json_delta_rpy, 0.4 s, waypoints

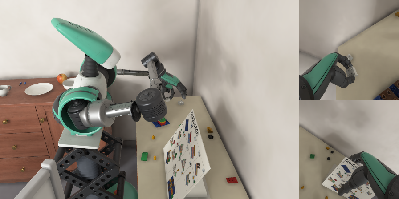R 428 41 1073, 0 0 -100, 100 0 0, 96, tips 15 -12 123, 21 106 124, 4 106 125, -13 107 122, -28 104 102. L 452 495 797, 0 0 -100, -97 -26 0, 26, tips 14 -26 124, 24 -66 125, 7 -66 126, -10 -43 56, -22 -42 51. Base. Camera 305 -1079 1700, 1 87 -50, 100 -2 -2

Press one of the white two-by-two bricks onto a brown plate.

{"right": {"position": {"x": -0.1, "y": -0.1, "z": 0.1}}, "left": {"position": {"x": -52.8, "y": -90.0, "z": 13.4}, "rotation": {"roll": -0.1, "pitch": 0.1, "yaw": 5.4}, "grip": 0.11, "thumb": {"thumb_x": 4.0, "thumb_y": -30.0, "thumb_z": -10.0}, "index": {"index_x": -2.1, "index_y": 15.7, "index_z": -4.9}, "middle": {"middle_x": -1.3, "middle_y": 15.9, "middle_z": -6.3}, "ring": {"ring_x": -0.2, "ring_y": -0.3, "ring_z": -0.2}, "little": {"little_x": 0.8, "little_y": 0.9, "little_z": 0.7}}, "base": {"forward": 0.1, "left": -0.1, "turn_left": 0.0}}
